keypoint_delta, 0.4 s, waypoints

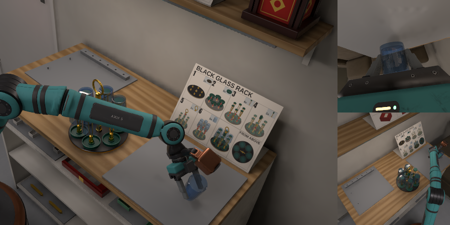R 195 999 798, 44 75 -49, 75 0 66, 62. Base. Camera 1064, 7 63 77, 99 -11 0

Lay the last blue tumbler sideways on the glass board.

R474460497433555592418555580 B500500500
